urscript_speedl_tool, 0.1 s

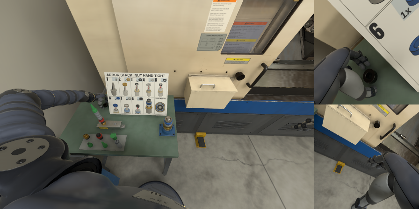R 472 354 135, 0 100 0, 21 0 98, 96, tips 15 -12 123, 21 106 124, 4 106 125, -13 107 122, -28 104 102. L -408 680 572, 0 100 0, -21 0 -98, 49, tips 15 -15 124, 24 -79 125, 6 -79 125, -10 -41 66, -21 -39 60. Base. Head 22 50. Camera 699, 0 77 64, 100 0 0

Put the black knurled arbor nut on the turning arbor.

speedl(in_tool([0.000, 0.000, 0.000, 0.00, 0.00, 0.00]), a=5) # right
rq_move(0) # right
set_thumb([0.000, 0.000, 0.000]) # right
set_index([0.000, 0.000, 0.000]) # right
set_middle([0.000, 0.000, 0.000]) # right
set_ring([0.000, 0.000, 0.000]) # right
set_little([0.000, 0.000, 0.000]) # right
speedl(in_tool([-0.002, -0.002, 0.005, 0.00, 0.00, 0.00]), a=5) # left
rq_move(122) # left
set_thumb([0.000, 0.000, 0.000]) # left
set_index([0.000, 0.000, 0.000]) # left
set_middle([0.000, 0.000, 0.000]) # left
set_ring([0.000, 0.000, 0.000]) # left
set_little([0.000, 0.000, 0.000]) # left
set_base([0.000, 0.000, 0.00])
set_head([0.00, 0.00])
